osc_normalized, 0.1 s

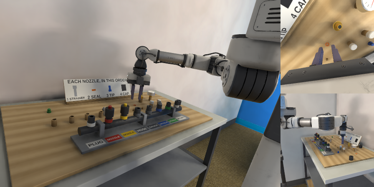R 713 -6 58, 0 0 -100, -44 -90 0, 28. Base. Camera 76 496 312, 74 -61 -28, -60 -79 14

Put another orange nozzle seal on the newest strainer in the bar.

[0.001, 0.000, -0.038, 0.000, 0.000, 0.000, 0.50, 0.000, 0.000, 0.000]
